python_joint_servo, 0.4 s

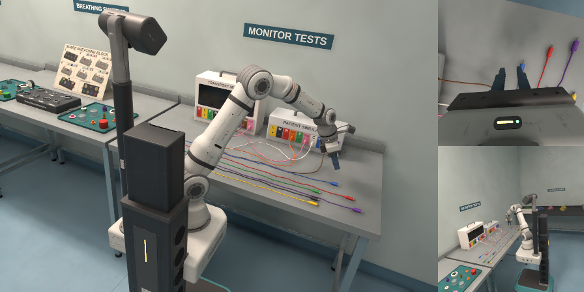R joints 42 26 95 -21 40 45, 491 -454 902, 11 -40 -91, -96 -28 1, 25. Torso joints 351. Base. Camera -748 -417 1557, 82 32 -47, 40 -91 7
arm.servo_j([0.732, 0.452, 1.661, -0.358, 0.689, 0.790])
arm.gripper.move(0.025)
torso.move(0.351)
base.move(0.000, 0.000, 0.000)

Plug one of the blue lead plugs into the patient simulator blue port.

arm.servo_j([0.745, 0.491, 1.690, -0.475, 0.713, 1.124])
